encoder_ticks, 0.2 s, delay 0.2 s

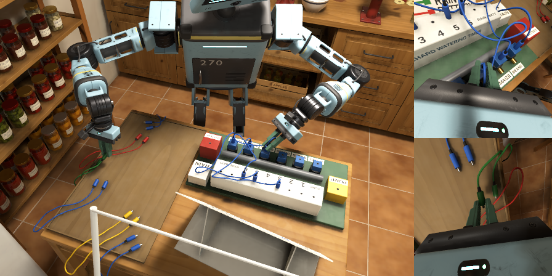R joints 91 72 -67 103 -105 85 51, 499 -444 65, 16 -6 -98, -36 -93 0, 13. L joints 71 59 -53 121 -98 48 -14, 488 155 95, 34 -70 -63, -90 -45 0, 13. Torso joints 419. Base. Camera 1311 -75 1023, -68 0 -73, 0 100 1
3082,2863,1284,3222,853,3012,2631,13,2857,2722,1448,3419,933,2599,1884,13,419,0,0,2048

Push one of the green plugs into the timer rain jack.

3089,2879,1301,3264,867,2999,2615,0,2862,2720,1445,3419,929,2612,1891,23,418,0,0,2048
